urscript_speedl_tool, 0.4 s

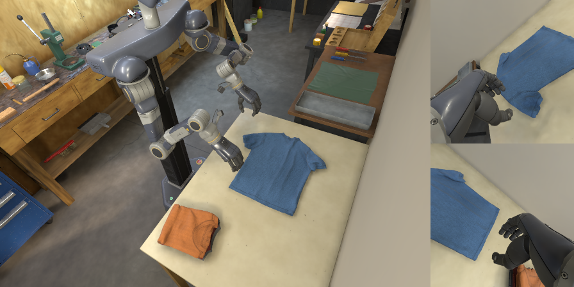R -17 863 655, 2 100 -1, 86 -2 -51, 42, tips 15 18 124, 21 75 125, 4 75 126, -12 76 122, -28 78 109. L 75 864 955, 2 100 -1, -86 2 51, 42, tips 15 -18 124, 21 -75 125, 4 -75 125, -13 -76 122, -28 -78 109. Base. Camera 1859, -8 75 66, 99 10 0

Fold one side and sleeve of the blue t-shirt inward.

speedl(in_tool([0.000, -0.003, 0.106, 0.00, 0.00, 0.00]), a=5) # right
rq_move(144) # right
set_thumb([0.000, 0.000, 0.000]) # right
set_index([0.000, 0.000, 0.000]) # right
set_middle([0.000, 0.000, 0.000]) # right
set_ring([0.000, 0.000, 0.000]) # right
set_little([0.000, 0.000, 0.000]) # right
speedl(in_tool([-0.001, 0.003, 0.106, 0.00, 0.00, 0.00]), a=5) # left
rq_move(143) # left
set_thumb([0.000, 0.000, 0.000]) # left
set_index([0.000, 0.000, 0.000]) # left
set_middle([0.000, 0.000, 0.000]) # left
set_ring([0.000, 0.000, 0.000]) # left
set_little([0.000, 0.000, 0.000]) # left
set_base([0.000, 0.000, 0.000])
